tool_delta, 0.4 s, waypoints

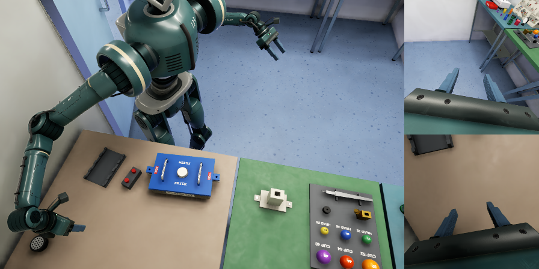R -479 912 233, 16 97 18, 92 -8 -38, 68. L 352 836 1011, 65 57 -50, -61 -1 -79, 57. Base. Camera 1840, -2 83 55, 100 3 0

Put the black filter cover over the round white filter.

R394388496512474481500 L500500500 B500500500
